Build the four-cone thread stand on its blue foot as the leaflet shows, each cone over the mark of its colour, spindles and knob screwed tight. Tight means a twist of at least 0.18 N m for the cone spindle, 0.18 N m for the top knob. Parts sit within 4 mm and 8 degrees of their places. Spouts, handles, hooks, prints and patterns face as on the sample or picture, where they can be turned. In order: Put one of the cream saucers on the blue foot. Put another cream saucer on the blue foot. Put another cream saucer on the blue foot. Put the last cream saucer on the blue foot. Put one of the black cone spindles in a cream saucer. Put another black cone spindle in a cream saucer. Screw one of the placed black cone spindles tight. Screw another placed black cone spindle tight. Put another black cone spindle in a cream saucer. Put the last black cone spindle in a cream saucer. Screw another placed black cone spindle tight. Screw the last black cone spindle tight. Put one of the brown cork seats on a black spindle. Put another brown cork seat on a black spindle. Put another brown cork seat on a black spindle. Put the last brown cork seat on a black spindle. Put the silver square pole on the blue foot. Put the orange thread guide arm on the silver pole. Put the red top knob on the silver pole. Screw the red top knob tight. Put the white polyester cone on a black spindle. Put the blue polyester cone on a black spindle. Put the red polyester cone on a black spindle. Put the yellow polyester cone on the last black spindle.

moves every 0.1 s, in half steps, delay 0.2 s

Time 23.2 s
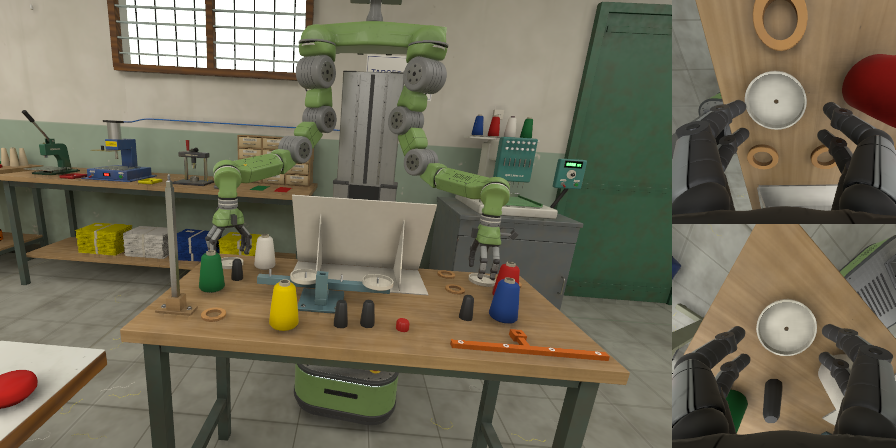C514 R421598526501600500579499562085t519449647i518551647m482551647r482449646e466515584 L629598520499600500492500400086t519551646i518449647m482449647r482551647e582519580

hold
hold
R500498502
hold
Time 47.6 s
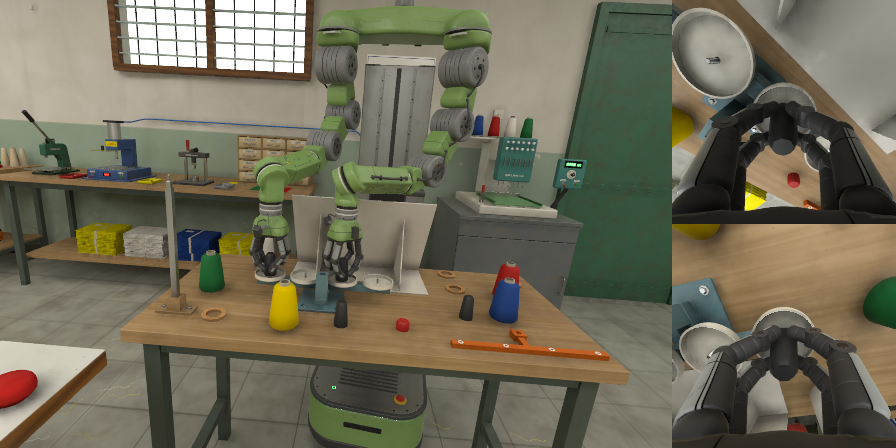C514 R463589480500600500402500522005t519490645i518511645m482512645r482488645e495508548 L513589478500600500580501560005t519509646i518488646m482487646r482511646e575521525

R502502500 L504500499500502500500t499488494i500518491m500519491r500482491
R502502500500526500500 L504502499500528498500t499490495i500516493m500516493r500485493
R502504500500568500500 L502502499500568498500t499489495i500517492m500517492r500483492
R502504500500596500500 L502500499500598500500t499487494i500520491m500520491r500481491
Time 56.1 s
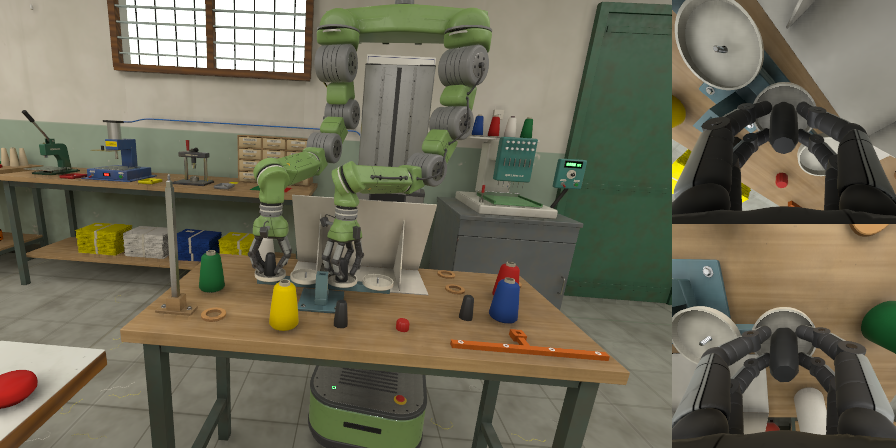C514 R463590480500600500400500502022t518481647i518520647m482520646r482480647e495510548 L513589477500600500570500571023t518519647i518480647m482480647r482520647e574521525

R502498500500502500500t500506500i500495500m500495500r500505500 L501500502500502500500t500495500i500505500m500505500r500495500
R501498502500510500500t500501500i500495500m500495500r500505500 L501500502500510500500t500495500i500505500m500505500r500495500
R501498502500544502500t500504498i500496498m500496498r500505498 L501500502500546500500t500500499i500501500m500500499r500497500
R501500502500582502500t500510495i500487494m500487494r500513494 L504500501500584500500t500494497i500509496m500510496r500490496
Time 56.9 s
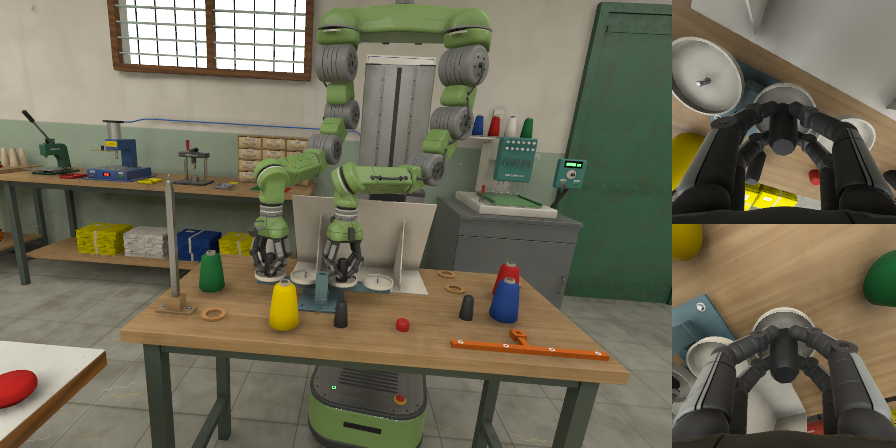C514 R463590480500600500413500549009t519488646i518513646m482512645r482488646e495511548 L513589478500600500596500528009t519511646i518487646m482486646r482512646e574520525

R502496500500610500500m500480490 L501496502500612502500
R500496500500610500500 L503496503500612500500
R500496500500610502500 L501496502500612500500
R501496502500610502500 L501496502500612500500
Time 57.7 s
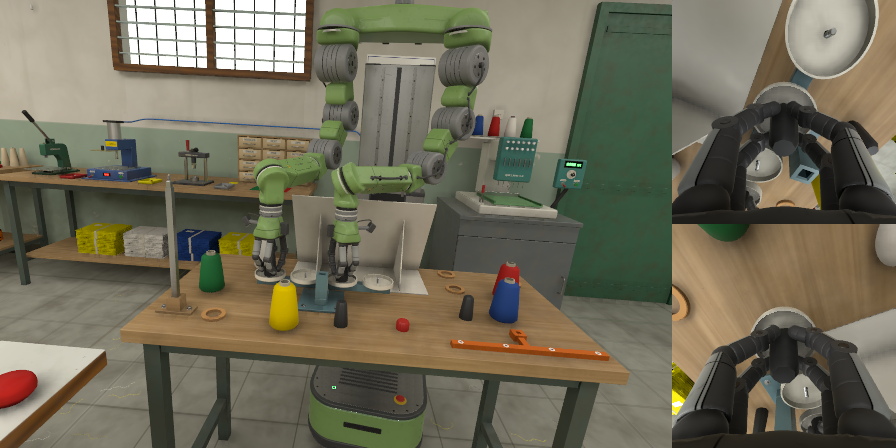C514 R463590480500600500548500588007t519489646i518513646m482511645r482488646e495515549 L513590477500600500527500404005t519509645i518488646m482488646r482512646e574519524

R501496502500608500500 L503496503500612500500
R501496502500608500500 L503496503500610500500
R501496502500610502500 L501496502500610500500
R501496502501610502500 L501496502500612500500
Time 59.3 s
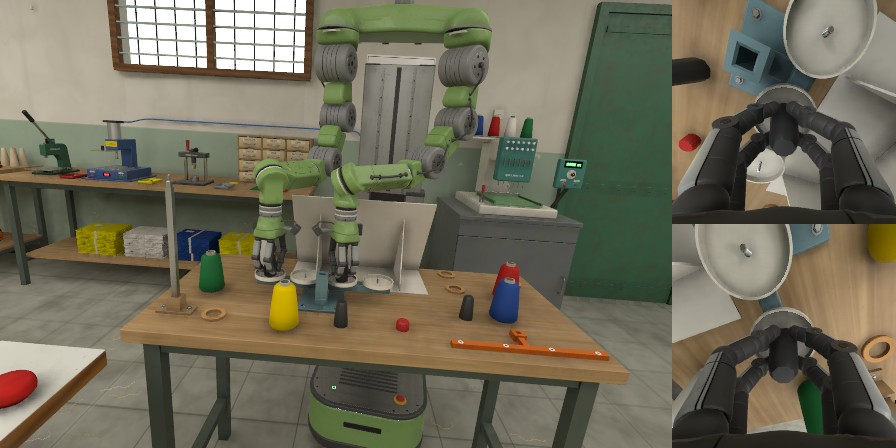C514 R463590480500600500447500415007t520489646i518513646m482511645r482488646e495522550 L513590477500600500485500599005t520509645i518488646m482488646r482512646e574515524

R502494500500504500500i501477489m501480490r501521490
Ri501478489m501480490r501521490
Rt499512495i501483492m501485493r501516493 Lt499487494i500522489r500478489
Rt500504498i500494498m500495498r500506498 Lt499493496i500515493m500515493r500485493
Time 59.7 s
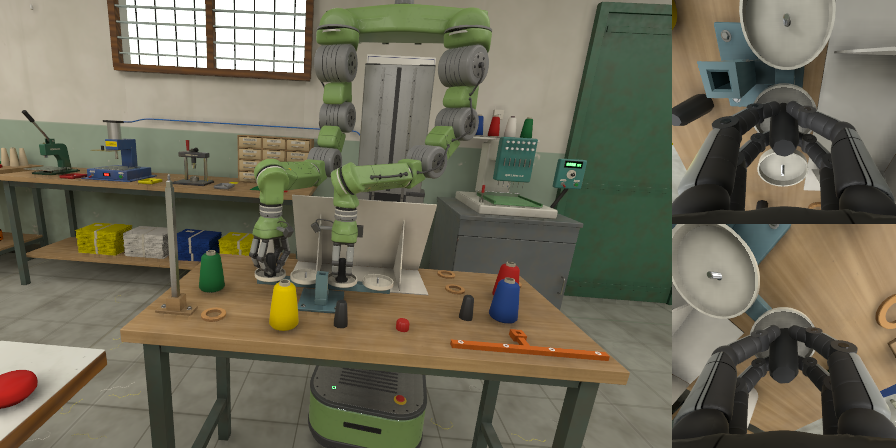C514 R463590480500600500431500427007t519489646i518512646m482511645r482489646e495522550 L513590477500600500505500600005t520509645i518488646m482488646r482512646e574514524

Rt500499500i500501500m500501500r500499500 Lt499503500i500501498m500501498r500498498
Rt500499500m500501500r500499500 Lt499511502i500492501m500492501r500508501
R501496502500498500500t500499500i500502500m500502500r500499500 Lt499511502i500490501m500491501r500510501
Rt500498500i500502500m500502500r500499500 L501496502500496500500t499511502i500490501m500491501r500510501
R503498503500492500500t499494500i500506500m500506500r500495500 L502498500500490500500t500504500i500494500r500505500
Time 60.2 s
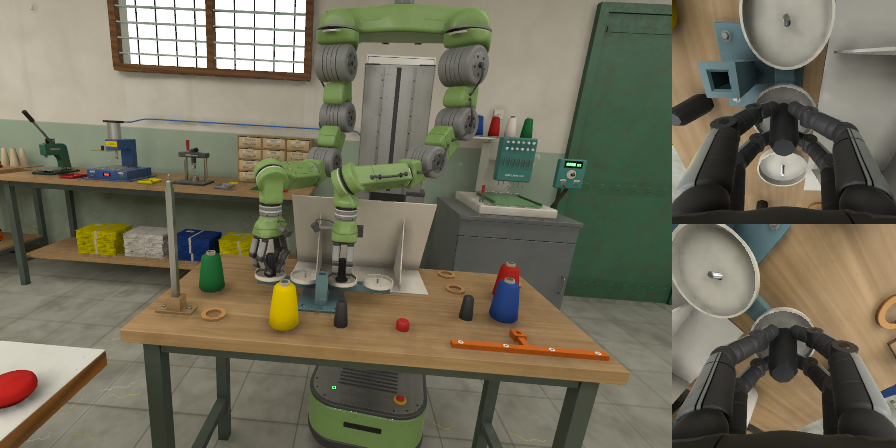C514 R463590480500600500432500427011t520486647i518514646m482513646r482486646e495522550 L513589478500600500505500600015t519516646i518485646m482485646r482515646e574514524

R504498501500456500500t499492500i500507500m500508501r500493500 L502500500500454500500i500499500m500498500r500501500
R504500501500416500500r500492499 L502500500500416500500t500499500m500501500
R501500502500396500500t499498500i500502500m500503501r500496500 L502498500500394500500t500499500
R501500502500390500500m500501500r500499500 L502498500500388500500i500501500m500501500
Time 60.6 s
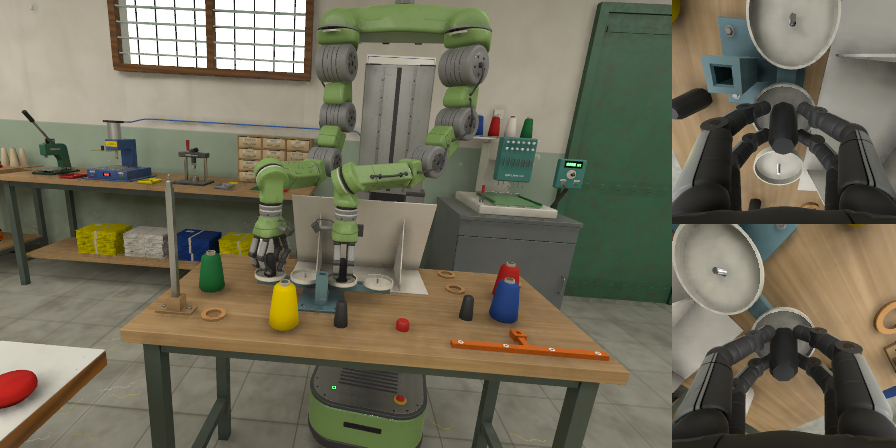C514 R463590479500600500448500415024t519480647i518520646m482519646r482481646e495521550 L513589478500600500484500599028t519522647i518478647m482478646r482522647e574515524

R501498502500390500500t500501500 L501498502500388502500
R503498503500392500500 L501498502500390500500
R501498502500390500500 L501498502500388500500
R502498500500390500500 L502498500500388500500
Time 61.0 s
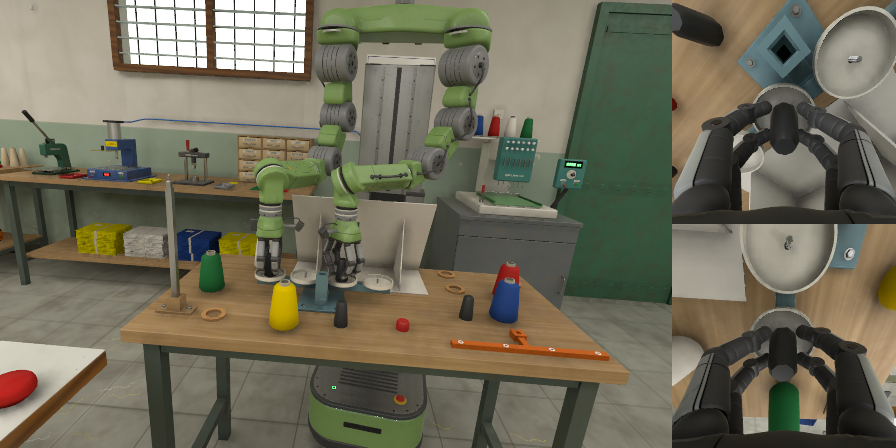C514 R463590480500600500522500403026t518479647i518521646m482521646r482479646e495521550 L513589478500600500419500558027t519521647i518479647m482479646r482521647e574516524

R501500502500390500500 L502500500498388500500
R502498500500392500500 L502498500500390500500
R501498502500392500500 L501498502500390500500
R502498500500392500500 L503498503500388500500
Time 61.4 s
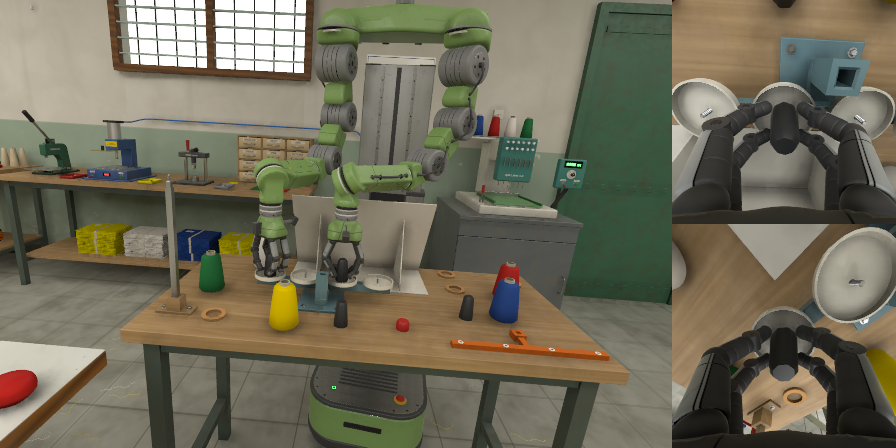C514 R463590480500600500579500438026t519479647i518521646m482521646r482479646e495520550 L513589478500600500400500493027t519521647i518479647m482479646r482521647e574517524

R501498502500390500500 L501500502500388500500
R502498500500390500500 L501500502500388500500
R503498503500390500500 L502498500500388500500
R502498500500390500500 L502498500500388500500
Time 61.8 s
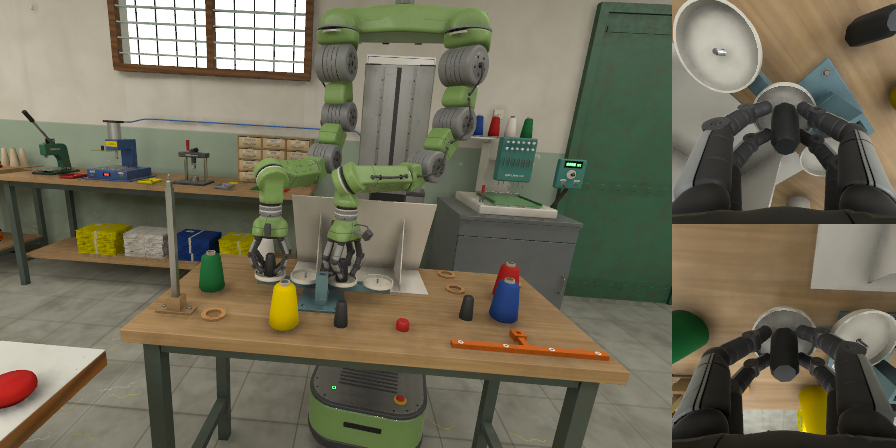C514 R463590480500600500598500520026t519479647i518521646m482521646r482479646e495518549 L513589478500600500442500418027t519521647i518479647m482479646r482521647e574518525

R501498502500392500500 L502498500500390500500
R502498500500390500500 L501500502500388500500
R501500502500390500500 L501498502500388500500
R501498502500390500500 L502498500500388500500
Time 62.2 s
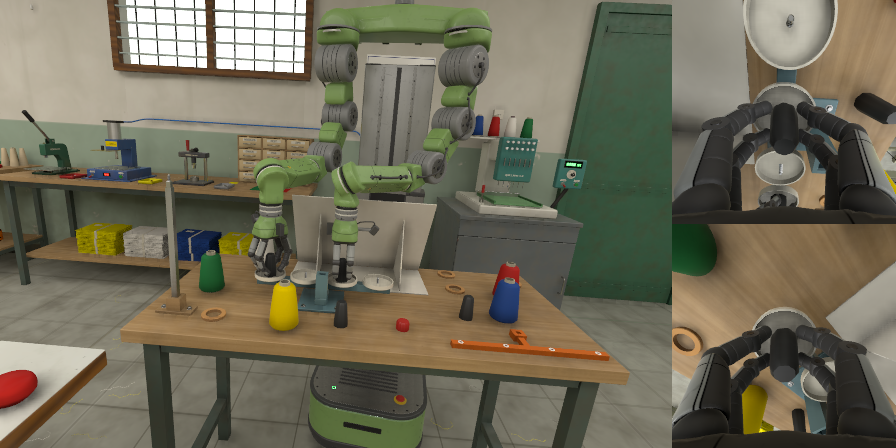C514 R463590480500600500563500577026t519479647i518521646m482521646r482479646e495517549 L513589478500600500508500400027t519521647i518479647m482479646r482521647e574519525

R501498502500390500500 L502498500500388500500
R502498500500392500500 L502500500500390500500
R502498500498392500500 L501500502500390500500
R502498500498390500500e497468495 L502498500500388500500e498504500
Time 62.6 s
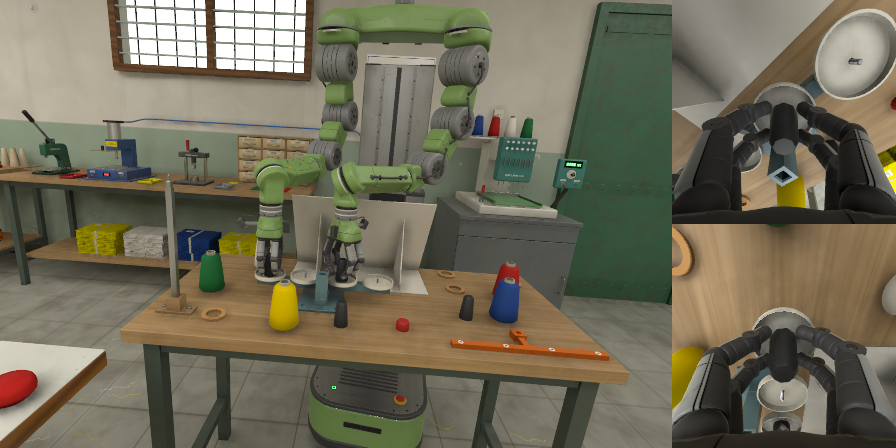C514 R463590480500600500481499598026t519479647i518521646m482521646r482479646e495516549 L513589478500600500583500444027t519521647i518479647m482479646r482521647e574520525

R501498502500390500500 L502498500500388502500
R501498502500390500500 L502498500500388502500
R503498503500392500500 L503500503500388500500
R501498502500398500500 L501498502500396500500
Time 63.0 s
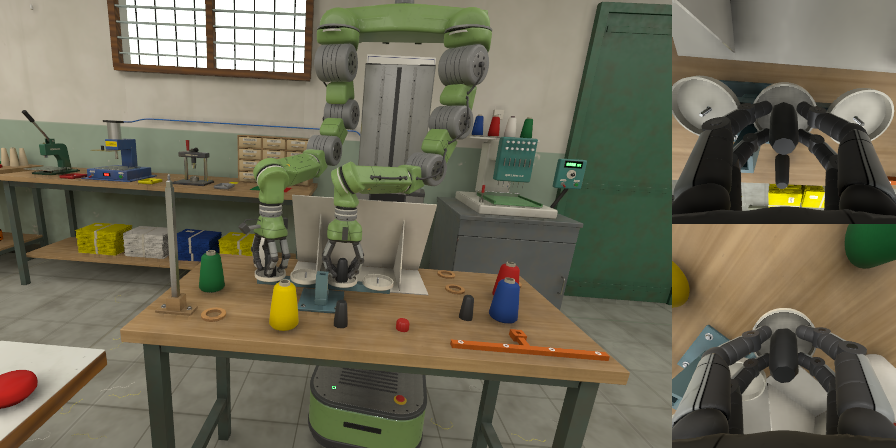C514 R463590480500600500418500557026t519479647i518521646m482521646r482479646e495511548 L513589477500600500598500519026t519521647i518479647m482479646r482521647e574521525

R502498500500434500500 L501498502500434500500
R502498500500474500500 L501498502500474500500
hold
L502500500
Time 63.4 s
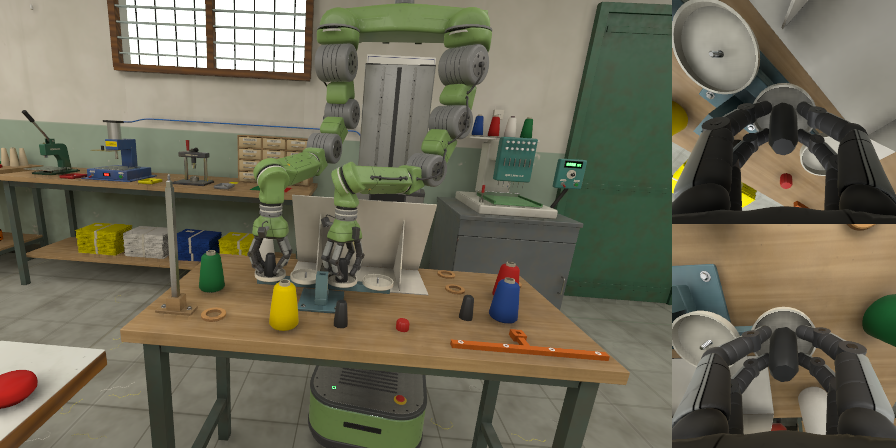C514 R463590480500600500400500504026t519479647i518521646m482521646r482479646e495510548 L513589478500600500572500569026t519521647i518479647m482479646r482521647e574521525

Rt500503500i500498500m500498500r500502500 Lt500497500i500503500m500502500r500497500
Rt500505500i500496500m500495500r500504500 Lt500495500i500505500m500505500r500495500
Rt500505500 Lt500495500r500495500
Rt500505500i500496500m500495500r500504500 Lt500495500i500505500m500505500r500495500
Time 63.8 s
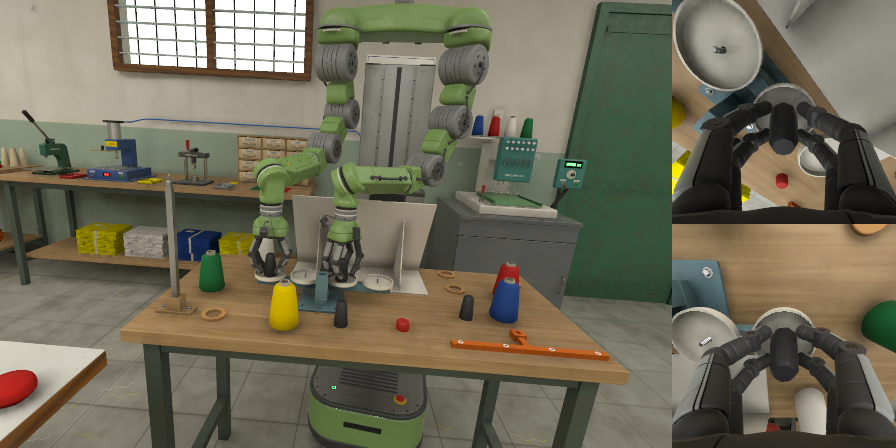C514 R463590480500600500400500502023t519481647i518520646m482520646r482480646e495510548 L513589478500600500571500571024t519520647i518480647m482480646r482520647e574521525

R501498502500502500500t500505500i500496500m500495500r500504500 L501498502500502500500t500495500i500505500m500505500r500495500
Rt500505500i500496500m500495500r500504500 Lt500495500i500505500m500505500r500495500
R502500500500510500500t500500499i500496500m500495500r500504500 L501498502500510500500t500499500i500505500m500501500r500495500
R502500500500544500500t500500499i500501500m500500499r500504500 L502498500500544500500t500497499i500505498m500505498r500495498
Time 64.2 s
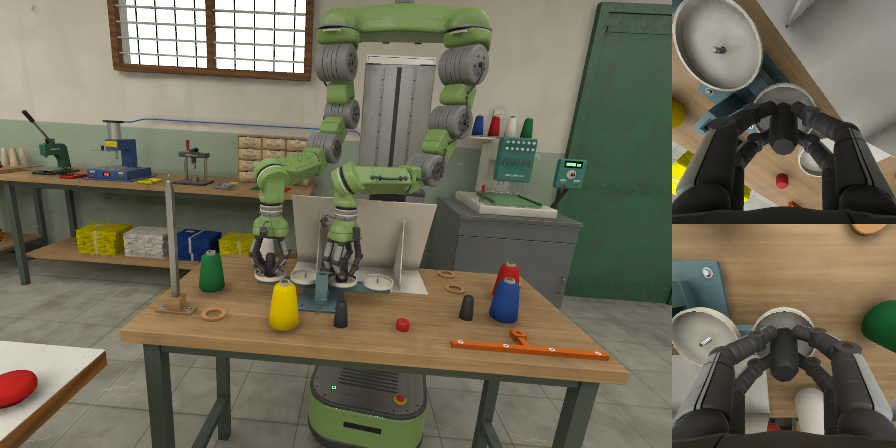C514 R463590480500600500400500503014t519486647i518516646m482515647r482484646e495510548 L513589478500600500571500570013t519514647i518485647m482485647r482515647e574521525

R501500502500582500500t500506497i500495498m500494497r500504498 L502500500500584500500t500490496i500514494m500514494r500486494
R501500502500604502500t500513495i500487494m500484493r500513494 L502500500500606500500t500484492i500523488m500523489r500478488
R502498500500610502500t500518493i500479491m500477490r500520491 L501498502500612502500t500484492i500524488m500524488r500476488
R502498500500610500500t500519492i500477489m500476488r500522489 L501498502500612502500
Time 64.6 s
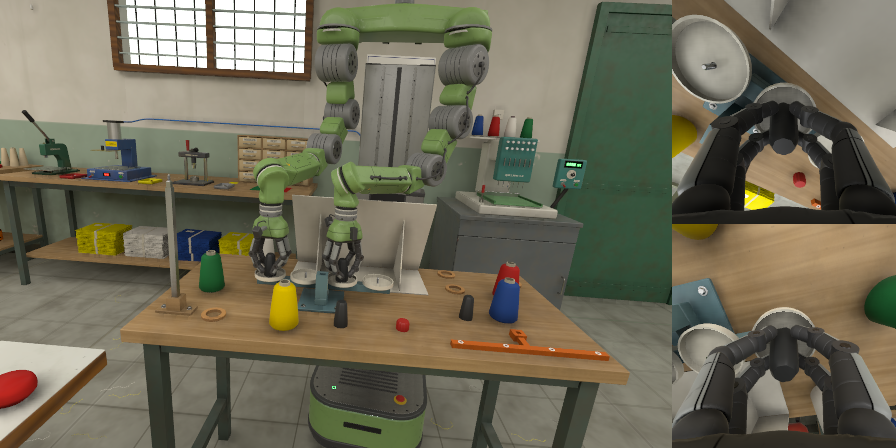C514 R463590480500600500405500531013t519486647i518515646m482515647r482486647e495511548 L513589478500600500589500546009t519512647i518487647m482486646r482513647e574521525

R501496502500610500500 L501496502500612500500r500478489
R501496502500610502500 L501496502500612500500
R502496500500610502500 L501496502500612500500
R501496502500610502500 L503496503500612500500
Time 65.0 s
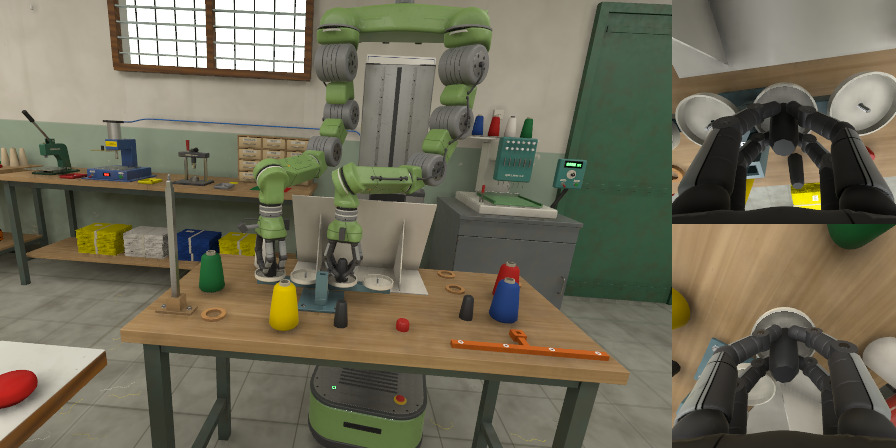C514 R463590480500600500454500589005t520491646i518513645m482512646r482488645e495513549 L513590477500600500595500470005t519509645i518488646m482488646r482512646e574520525

R501496502500608500500 L501496502498612500500
R501496502500608500500 L501496502500612500500
R501496502500610502500 L501496502500612500500
R501496502500610502500 L502496500500610500500
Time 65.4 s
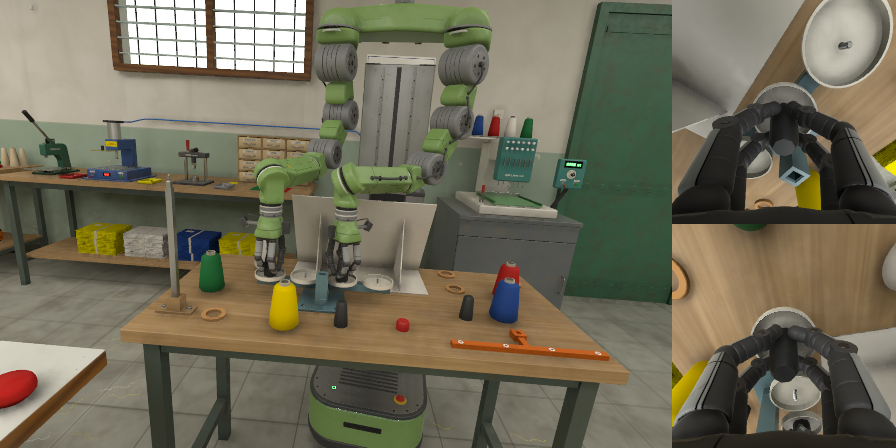C514 R463590480501600500538500592005t520491645i518513645m482512646r482488645e495515549 L513590478500600500536500407005t520510645i518489646m482488646r482512646e574519525

R501496502500610500500 L501496502500612500500
R501496502500610500500 L501496502500612500500
R501496502500610500500 L501496502500612502500
R501496502500610502500 L501496502500612502500
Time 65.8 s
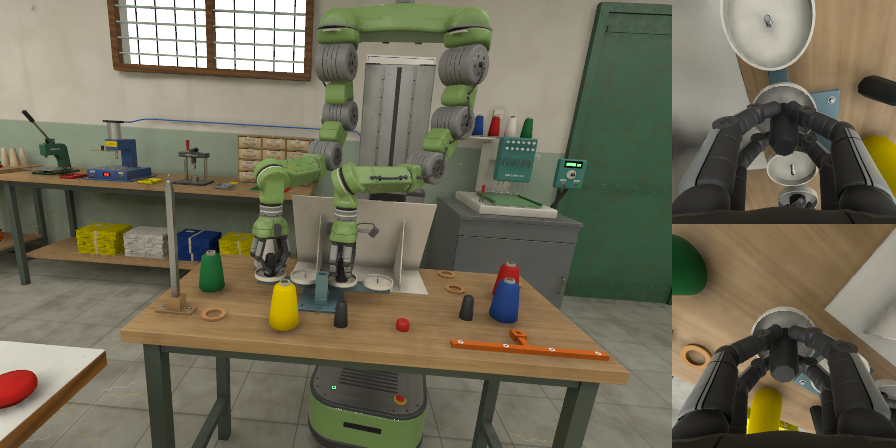C514 R463590480500600500592500539005t520491645i518513645m482512646r482488645e495517550 L513590477500600500459501409005t520510645i518489646m482489646r482512646e574519524

R501496502502610500500 L501496502498610500500
R501496502502610500500 L501496502498612500500
R501496502500610500500 L501496502500612500500
R501496502500608502500 L501496502500612500500
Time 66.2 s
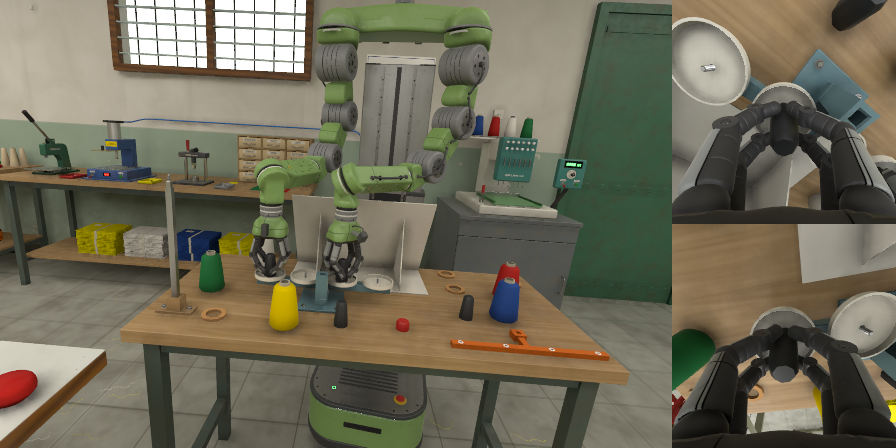C514 R463590480500600500593500462005t520491645i518513645m482512646r482488645e495519549 L513590477500600500406500465005t520510645i518489646m482489646r482512646e574518525

R501496502500608500500 L501496502500612502500
R501496502500608500500 L501496502500610502500
R501496502500610500500 L501496502500610500500
R501496502500610500500 L501496502500612500500
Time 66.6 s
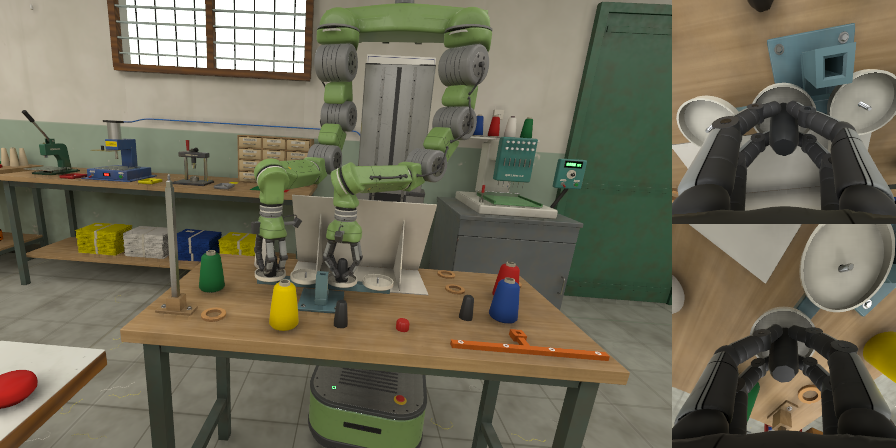C514 R463590480500600500540500409005t520491645i518513645m482512646r482488645e495520550 L513590477500600500409500542005t520509645i518489646m482488646r482512646e574517525

R501496502500610500500 L501496502500612500500
R501496502500610502500 L501496502500612500500
R502496500500602502500 L501496502500604500500
R502496500500566500500 L503496503500568502500
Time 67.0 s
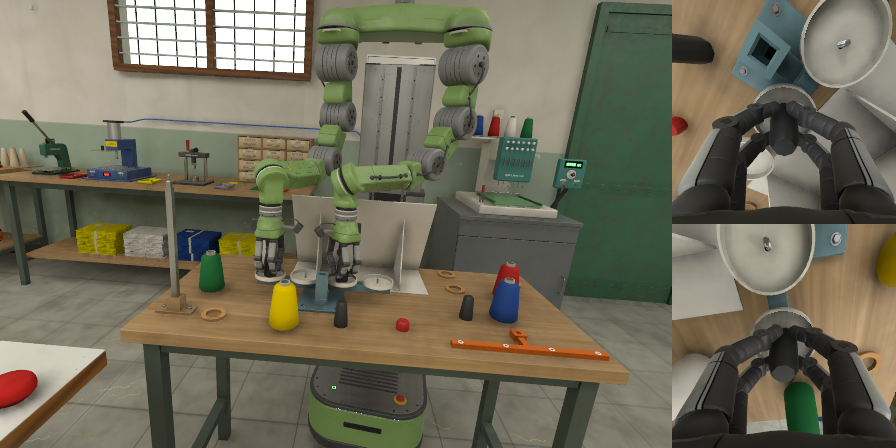C514 R463590480500600500464500407005t520491645i518513645m482512646r482488645e496521550 L513590477500600500466500594005t520509645i518489646m482488646r482512646e574516524

R502496500500528500500 L503496503500528502500
hold
hold
Rt499514493i500479490m500478489 Li500522489m500521489
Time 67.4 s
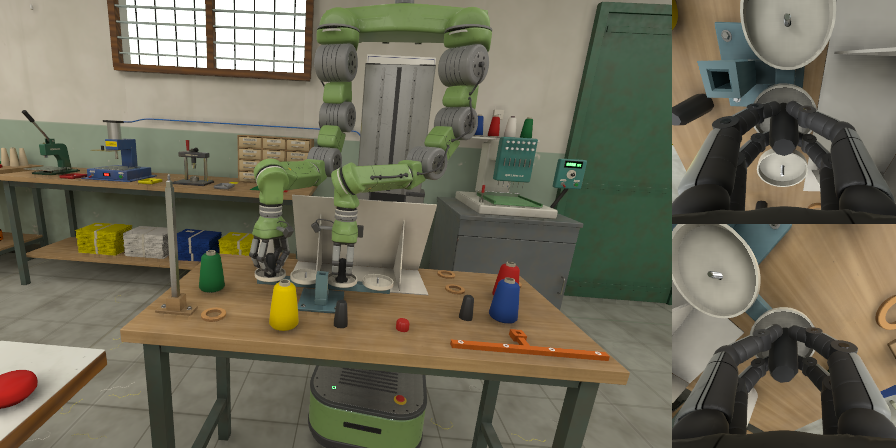C514 R463590480500600500431500427005t520491645i518512645m482511646r482488645e495522550 L513590477500600500506500600005t520509645i518489646m482488646r482512646e574516525

R501496502500498500500t499508496i500485494m500485493r500514494 Lt499493496i500515493m500515493r500485493
Rt499497499i500498498m500499498r500501498 L501496502500498500500t499503499i500501498m500501498r500498498
R501496502500498500500t499489501i500507501m500509501r500492501 L501496502500496500500t499511502i500492501m500492501r500508501
R503496503t499488501i500509501m500510501r500491501 Lt499511502i500490501m500490501r500509501
R503496503500492500500t498489501i500510501m500511501r500491501 L503496503500490500500t499510502i500490501m500490501r500510501
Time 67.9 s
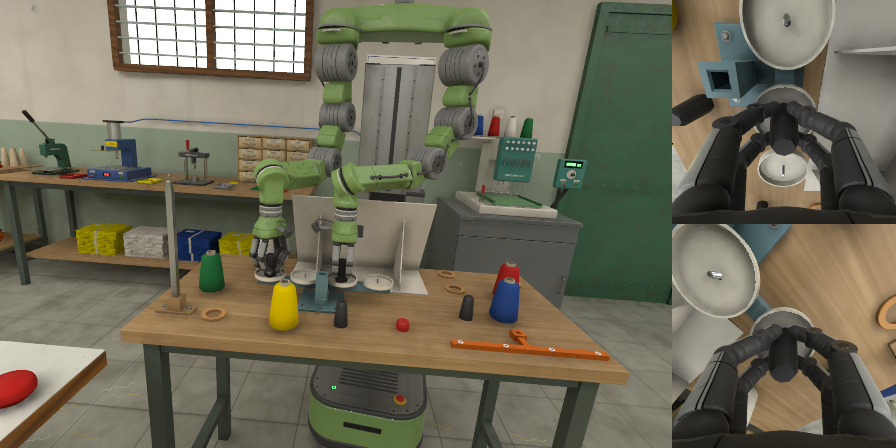C514 R463590480500600500432500427006t520490646i518513645m482511646r482487646e495522550 L513590477500600500505500600007t519511645i518488646m482488646r482512646e574515524

R503498503500456500500t498495501i500505501m500505501r500495501 L503498503500456500500t500504500i500494500m500494500r500506500
R502500500500416500500t499499500m500501500r500499500 L502500500500416500500t500501500i500499500m500499500r500502500
R502500500500396500500t500501500i500499500r500501500 L502500499500394500500t500499500r500499500
R502498500500390500500 L502500500500388500500t500499500
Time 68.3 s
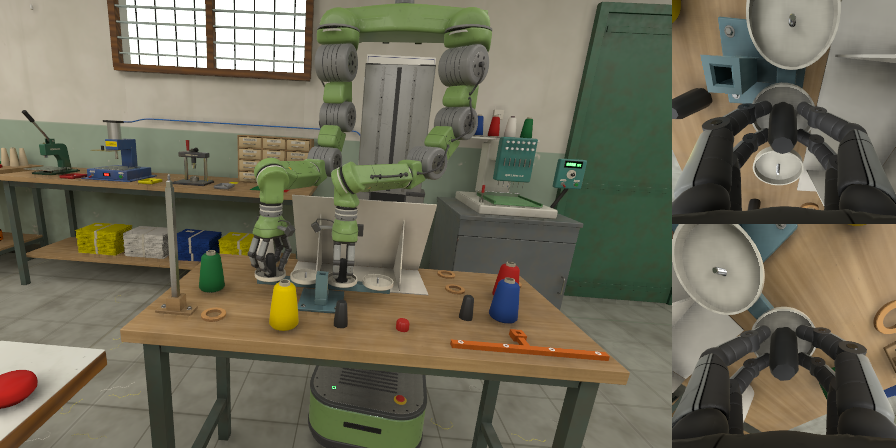C514 R463590480500600500448500415028t518477647i518522646m482522647r482478647e495521550 L513589478500600500484500599028t518522647i518478647m482477646r482522647e574516524

R501498502500390500500t500501500 L501498502500388500500
R501498502500390500500 L501498502500388500500
R501498502500392500500 L504498501500388500500
R501498502500392500500 L504498501500390500500
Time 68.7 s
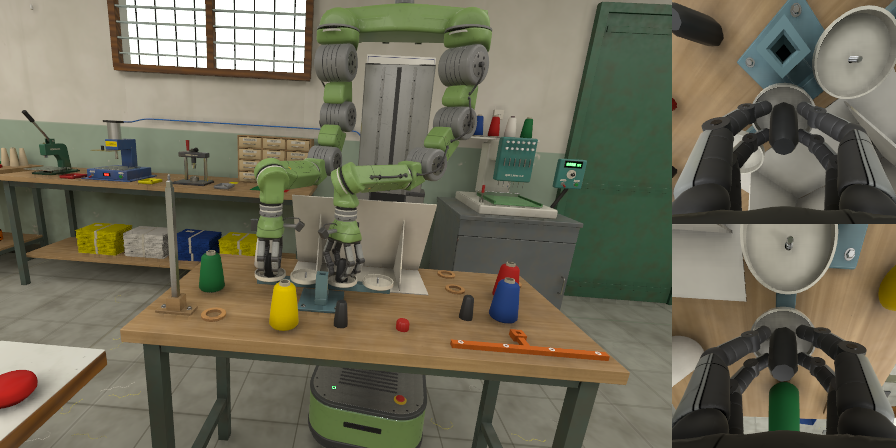C514 R463590480500600500523500403026t518479647i518521646m482521646r482479646e495520550 L513589478500600500419500558026t518521647i518479647m482479646r482521647e574517524

R502498500500390500500 L502498500500390500500
R503500503500390500500 L501500502500388500500
R502498500500390500500 L500498502500388500500
R501498502500390500500 L501500502500388500500
